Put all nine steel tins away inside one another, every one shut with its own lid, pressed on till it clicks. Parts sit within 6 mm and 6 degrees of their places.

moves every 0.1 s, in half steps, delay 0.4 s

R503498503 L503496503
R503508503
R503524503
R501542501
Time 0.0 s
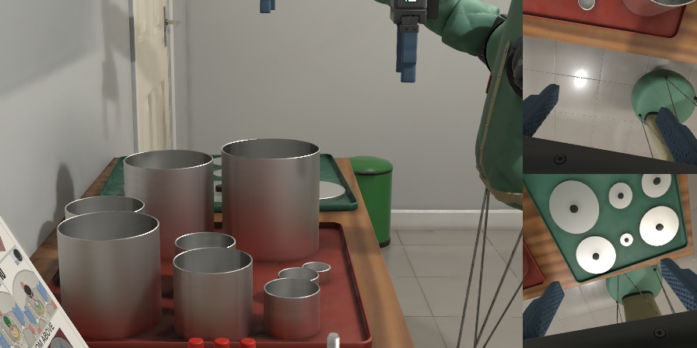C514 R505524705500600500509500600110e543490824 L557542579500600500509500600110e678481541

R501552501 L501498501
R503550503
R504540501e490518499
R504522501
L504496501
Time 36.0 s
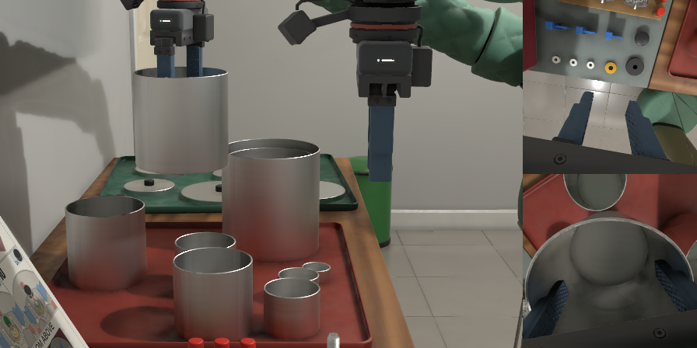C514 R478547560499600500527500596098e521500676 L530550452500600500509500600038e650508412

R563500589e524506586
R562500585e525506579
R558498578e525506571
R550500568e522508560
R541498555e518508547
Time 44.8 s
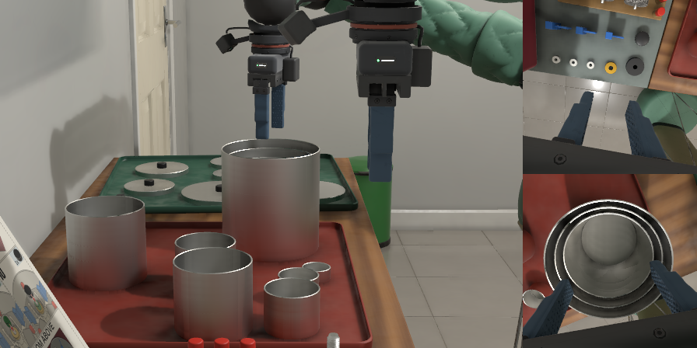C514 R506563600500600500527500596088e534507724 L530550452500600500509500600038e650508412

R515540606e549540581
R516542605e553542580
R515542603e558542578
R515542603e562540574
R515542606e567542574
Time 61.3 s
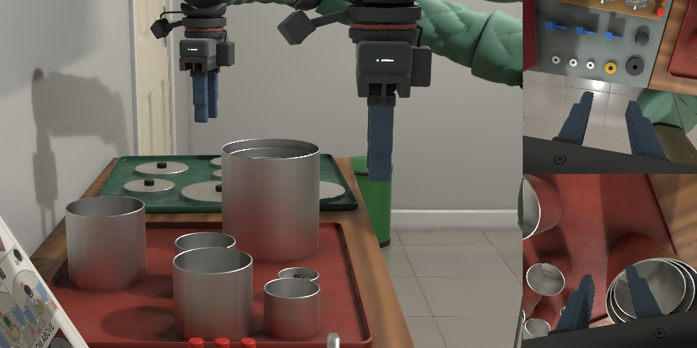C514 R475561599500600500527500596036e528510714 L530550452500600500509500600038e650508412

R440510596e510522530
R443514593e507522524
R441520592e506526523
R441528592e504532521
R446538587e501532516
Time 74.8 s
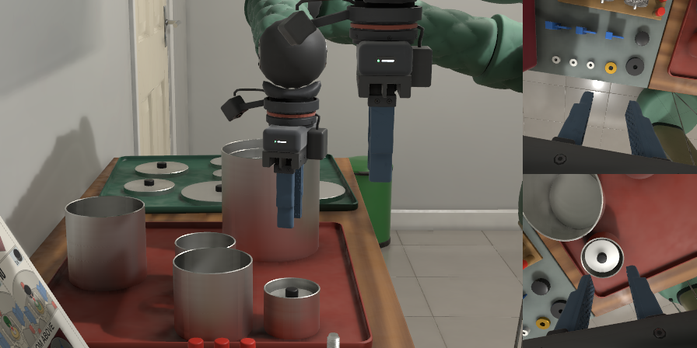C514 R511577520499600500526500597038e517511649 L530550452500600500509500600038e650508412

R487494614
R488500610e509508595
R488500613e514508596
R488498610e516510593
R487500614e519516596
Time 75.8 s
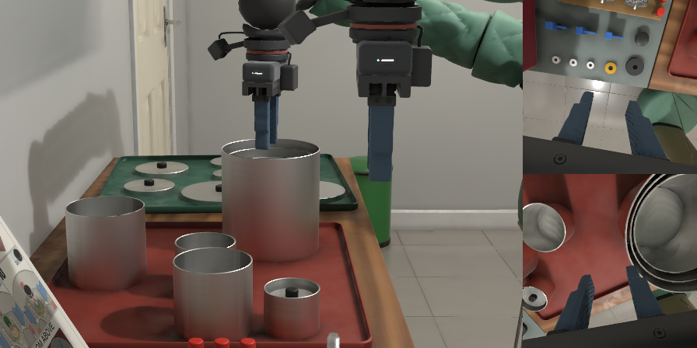C514 R503568580499600500526500597038e524510705 L530550452500600500509500600038e650508412

R487500612e542518585
R487498614e546520584
R487500614e549522581
R488500610e550520574
R487500612e552518570
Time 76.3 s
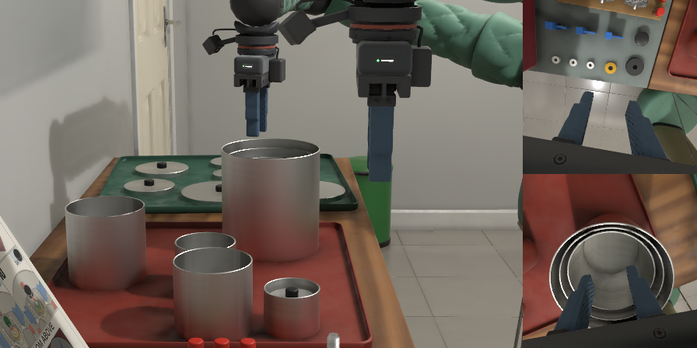C514 R499569607499600500526500597038e536513731 L530550452500600500509500600038e650508412

R487500612e553522568
R487500614e556522565
R487500614e556520560
R488500613e556522557
R488500610e555524553
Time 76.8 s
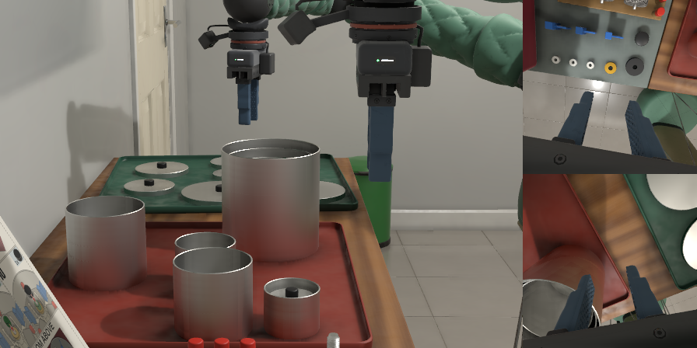C514 R495569637499600500526500597038e551518753 L530550452500600500509500600038e650508412

R487502614e556522548
R487500612e553518543
R488500610e552516539
R488502613
R487504612
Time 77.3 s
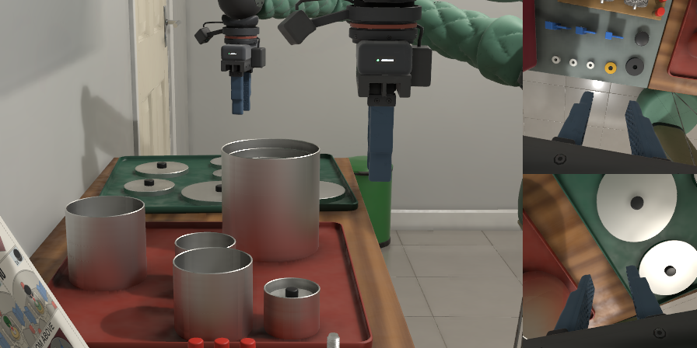C514 R491570667500600500526500597038e569524769 L530550452500600500509500600038e650508412

R487514609
R487528606e538524524
R490546598e534522520
R491562588
R494582568
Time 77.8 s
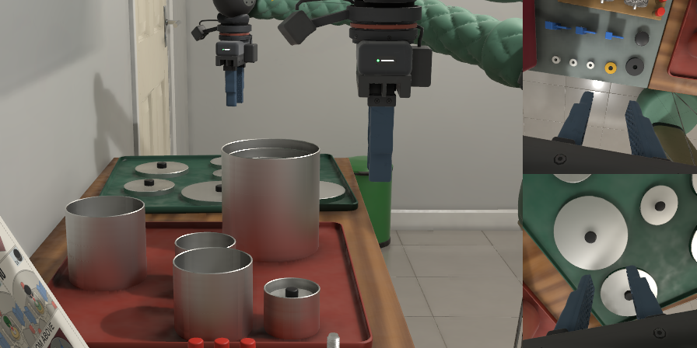C514 R487571696500600500526500597038e584529780 L530550452500600500509500600038e650508412

R494596551
R497600531e500532503
R500590514e499522501
R503572506
R503552503
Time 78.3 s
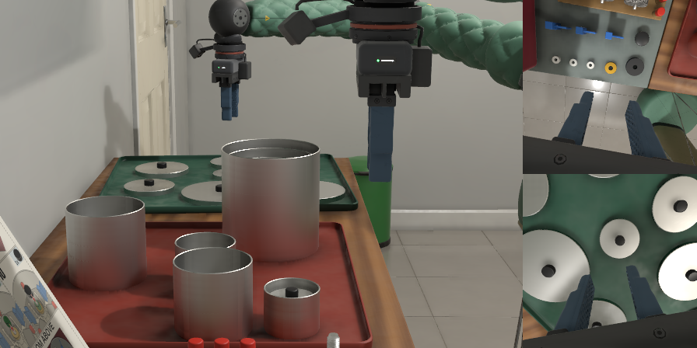C514 R484591720500600500526500597038e593538785 L530550452500600500509500600038e650508412

R501526501
hold
hold
hold
R501514501
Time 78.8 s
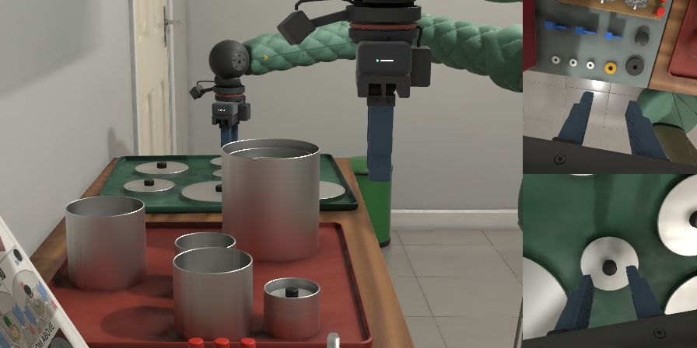C514 R484609722500600500526500597038e593542785 L530550452500600500509500600038e650508412

R501530501499502499500
R503530500
R501518501
hold
hold
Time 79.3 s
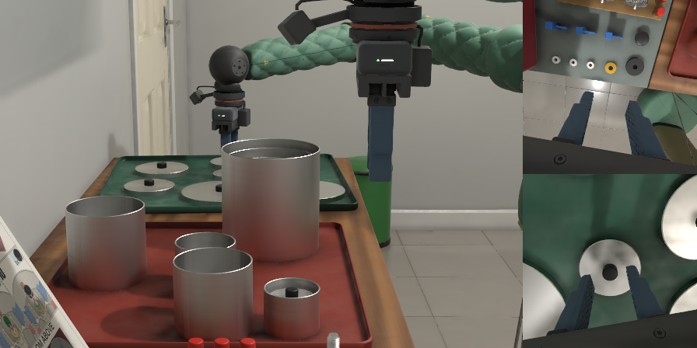C514 R484612722500600500526500596038e593543785 L530550452500600500509500600038e650508412

R503498500501500501462
hold
hold
hold
hold
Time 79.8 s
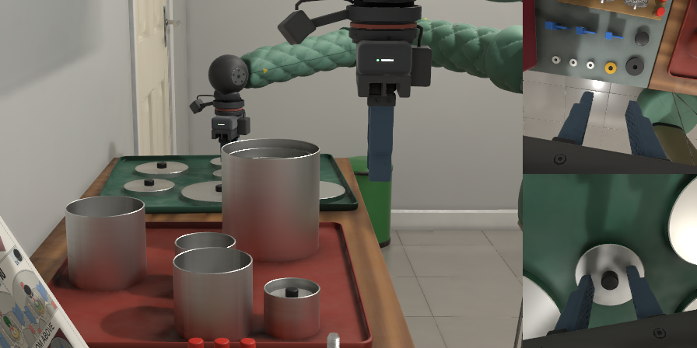C514 R484615722500600500527500596038e592544785 L530550452500600500509500600038e650508412

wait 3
R501470499
R501440496
R503412489
R504396479e492464494
R507396465
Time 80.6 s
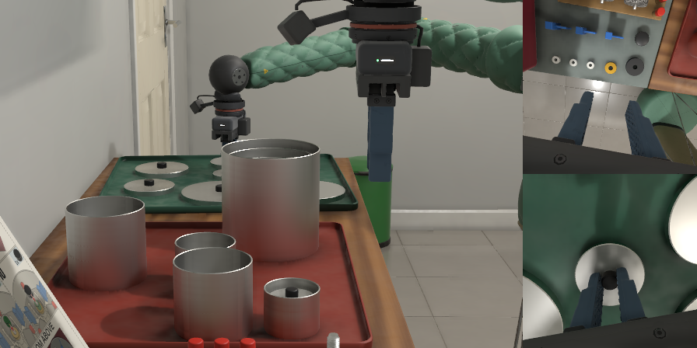C514 R484614722500600500527500596017e592544785 L530550452500600500509500600038e650508412

R509398452
R510410436499500499500
R510420425
R513432414e452468471
R516440405e448466467
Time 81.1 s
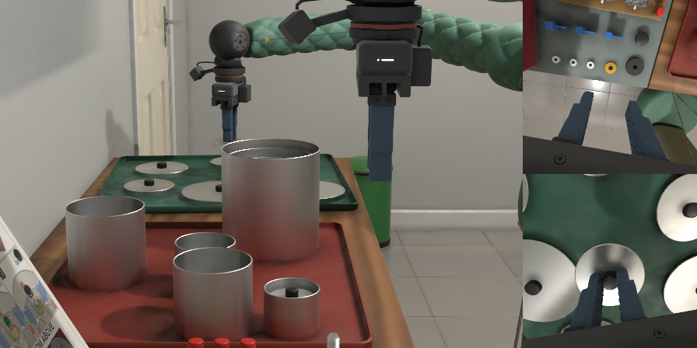C514 R485590715500600500527500596017e590536784 L530550452500600500509500600038e650508412

R518454398e445468464
R518466395e441474460
R518474393e437478456
R516480394e437480453
R516486391e435478449
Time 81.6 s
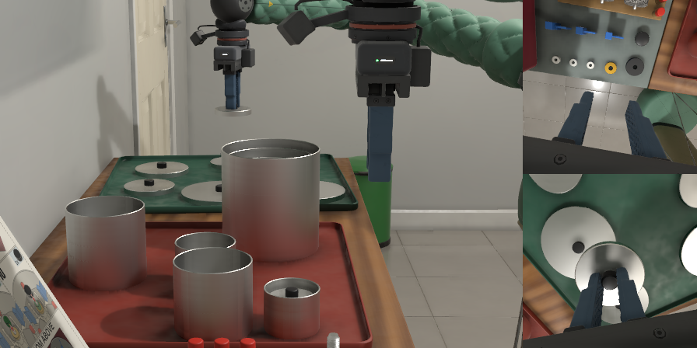C514 R488572693500600500527500596017e580527777 L530550452500600500509500600038e650508412

R518490390e432480443
R518494393e434482442
R518498390e431486436
R518498393e433486432
R518498393e434484427
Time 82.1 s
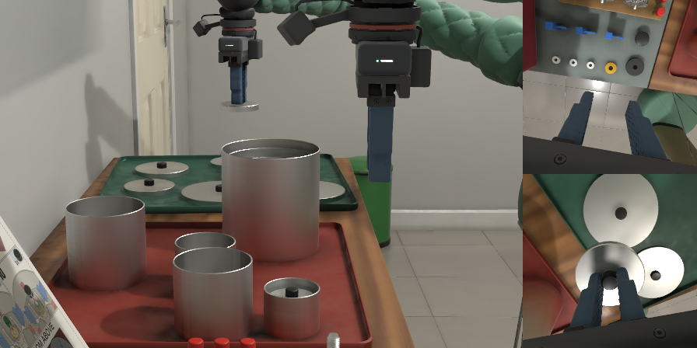C514 R492566661500600500527500596017e564521765 L530550452500600500509500600038e650508412

R518496390e434484422
R516496391e435486418
R516498391e437488413
R516498391e440490411
R518498390e443492408
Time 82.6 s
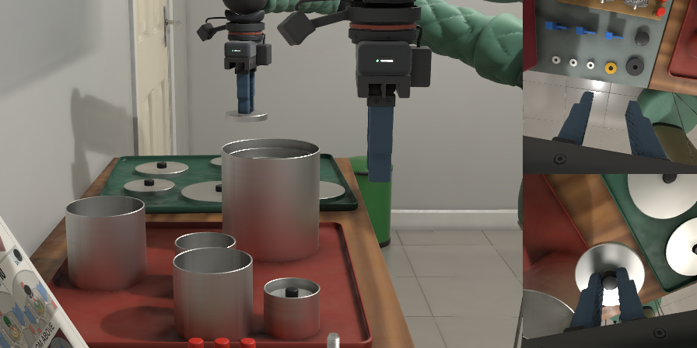C514 R496566634500600500527500596017e547515747 L530550452500600500509500600038e650508412

R518498390e447488404
R518496390e450488398
R519498391e454492396
R518498393e458496398
R516498391e461496392
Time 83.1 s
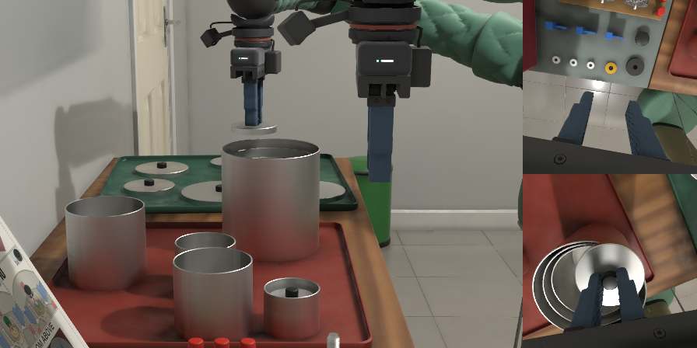C514 R499567604500600500527500596017e532511724 L530550452500600500509500600038e650508412

R516498394e465498391
R518500393e470500390
R518504393e474502388
R518508390e478504384
R518512393
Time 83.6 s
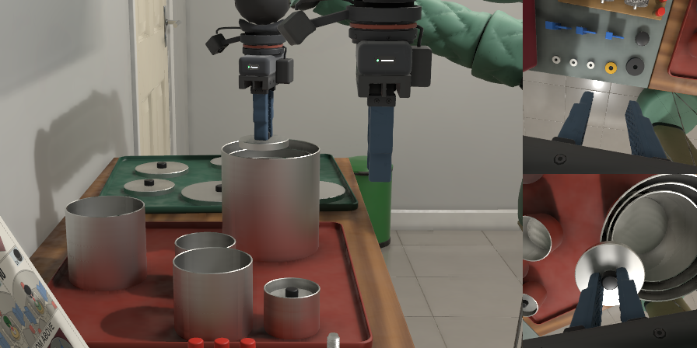C514 R503567575500600500527500596017e522508697 L530550452500600500509500600038e650508412

R516516394
R516522397
R518530398
R516542403
R515556412
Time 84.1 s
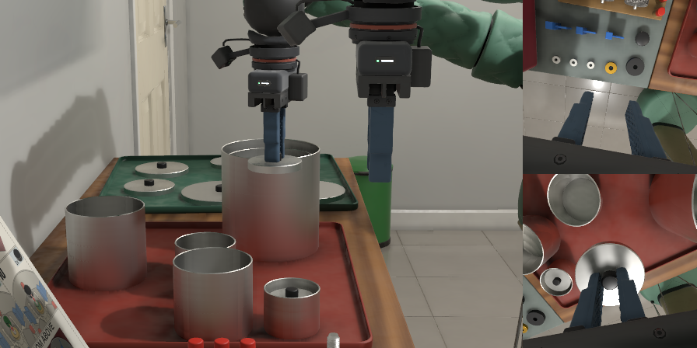C514 R507569545500600500527500596017e517508668 L530550451500600500509500600038e650508412

R512568432e498544418
R509574449e499542434
R506566472
R504550490
R501526499
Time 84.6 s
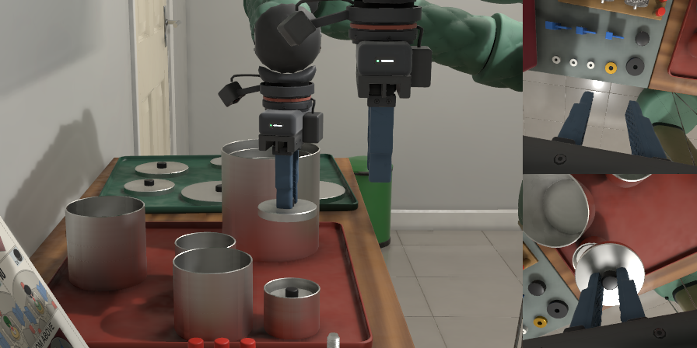C514 R511582519501600500527500596017e516516643 L530550451500600500509500600038e650508412

hold
hold
hold
R503498503
R503504503496500501500
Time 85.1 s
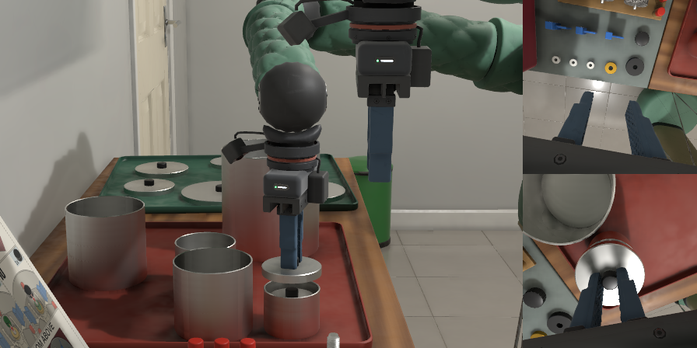C514 R511595513500600500527500596017e516521639 L530550452500600500509500600038e650508412

R503514506491500503500
R504518507490500504500
R503518506
R501510501
R501504499
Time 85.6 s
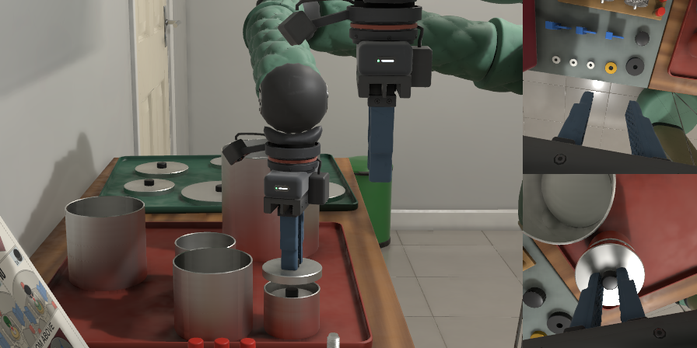C514 R512596513500600498527502596017e515522640 L530550452500600500509500600038e650508412

R500500497
R500498497
R500498497
R501500499
R501502499503500500500
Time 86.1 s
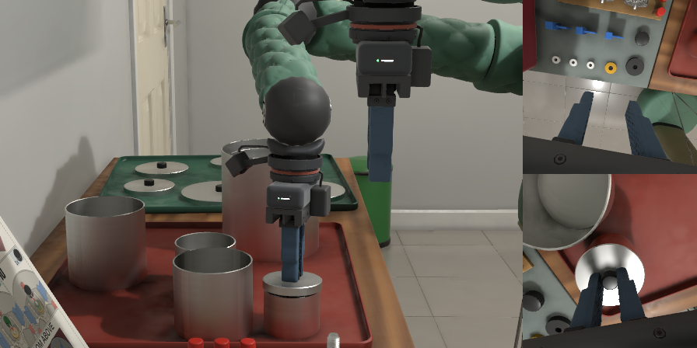C514 R512600513498600495527506596017e514524641 L530550452500600500509500600038e650508412

R503502500509500497500
R503504500509500497500
R503510500507500499500
R503516503
R501524504
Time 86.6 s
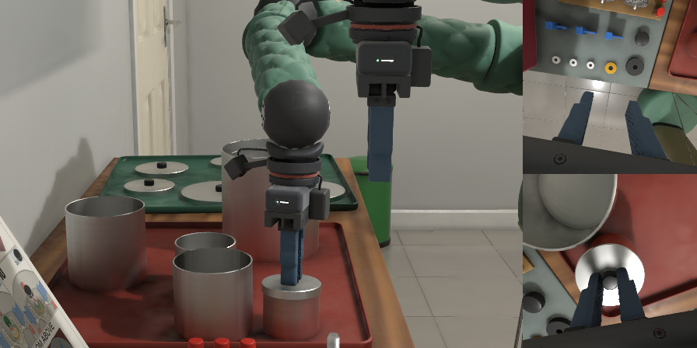C514 R511601513498600496527504596017e515524639 L530550452500600500509500600038e650508412

R501528504
R503528503
hold
hold
hold
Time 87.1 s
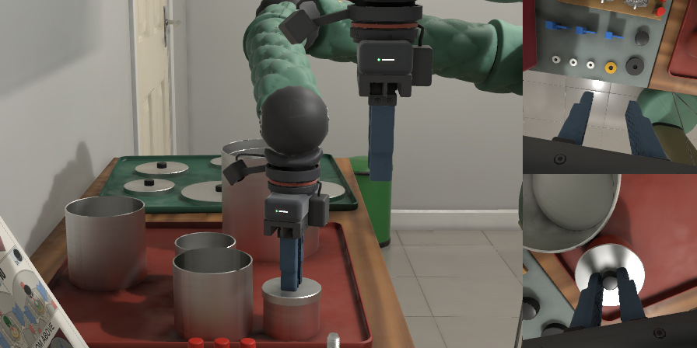C514 R511602512499600500527500596017e515525637 L531550452500600500509500600038e649508412

R503490503
R501450501499500499500
R501408501
R503384506
R501382510
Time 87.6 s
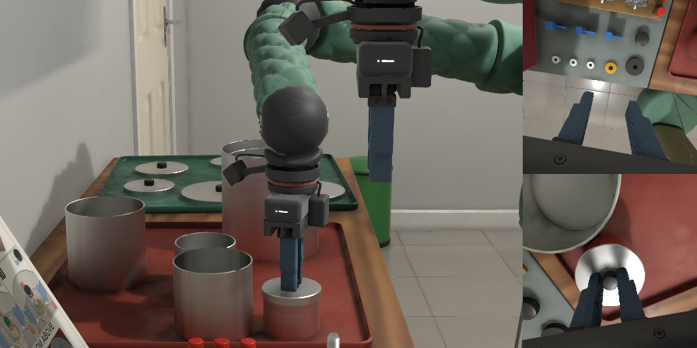C514 R511602512500600501527500596017e515525637 L530550452500600500509500600038e649508412

R491392517
R474422534e506468520
R456450552
R442480569
R433498580
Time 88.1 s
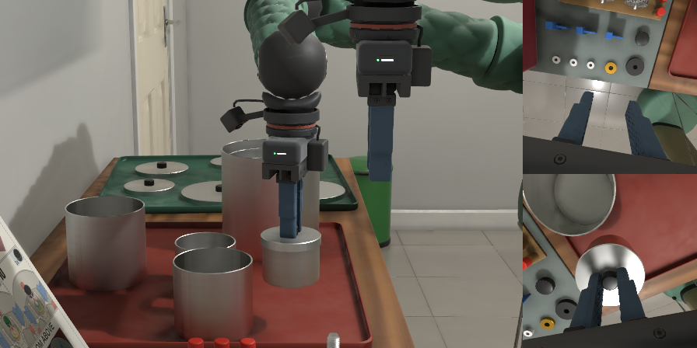C514 R510576514500600500527500596017e517513641 L531549452500600500509500600038e650508412

R432510584
R434514582
R437518576
R444522566
R459524549
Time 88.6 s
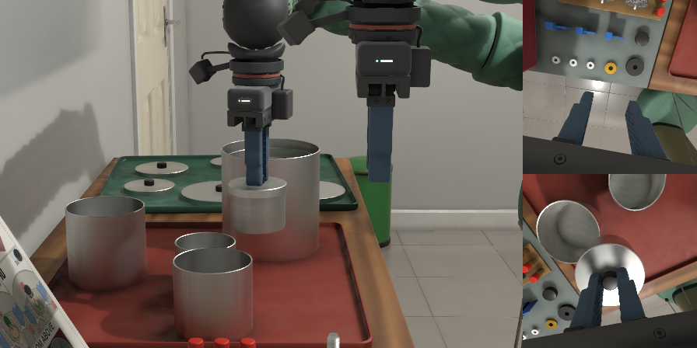C514 R496571530500600500527500596017e516512657 L530550452500600500509500600038e650508412

R476524532
R491516514
R500504506
hold
R503494503
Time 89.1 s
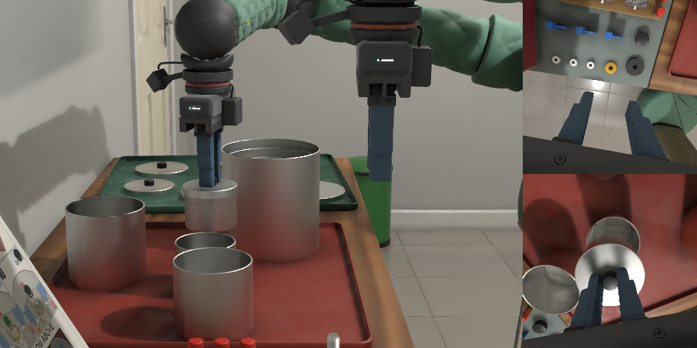C514 R482578546500600500527500596017e515517669 L530550452500600500509500600038e650508412

hold
hold
hold
R500508503
R500520503e497512489
R501532504
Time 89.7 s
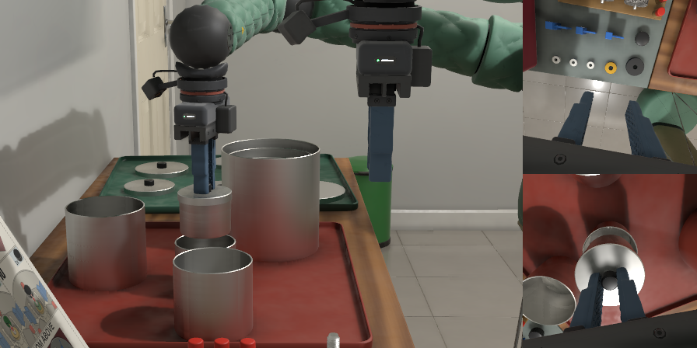C514 R481579547500600500527500596017e515517670 L530550452500600500509500600038e650508412

R503538503
R501552501
R501560501
R501556501
R503542503
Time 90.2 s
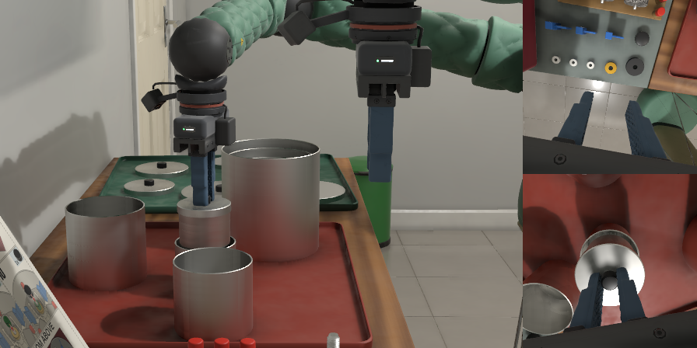C514 R481586548500600500527500596017e514520670 L530550452500600500509500600038e650508412

R504530501
R503518500499498501510
R501506501499498501508
R503500503500500500500
hold
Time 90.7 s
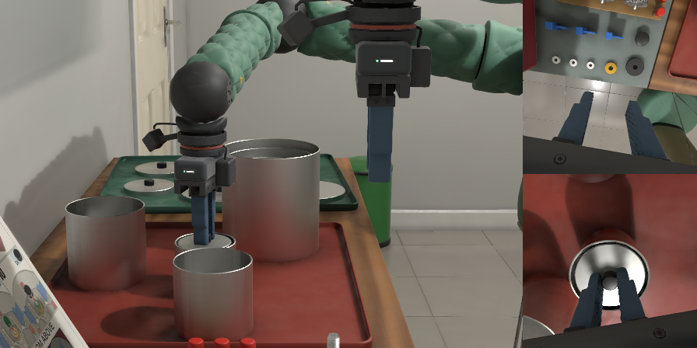C514 R481600548500600500527500596017e513528670 L530550452500600500509500600038e650508412

R501498501
hold
hold
hold
hold
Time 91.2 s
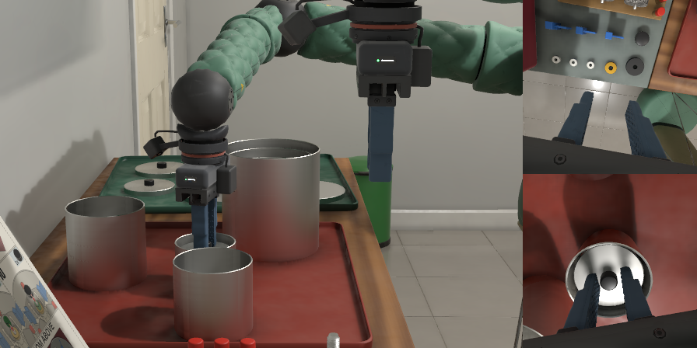C514 R481601548500600500526500596025e513528670 L530550452500600500509500600038e650508412

hold
R503470503
R501440504
R503410511
R503398520500500500514e510452507
R503392534e513448518
R503400548
R501414566
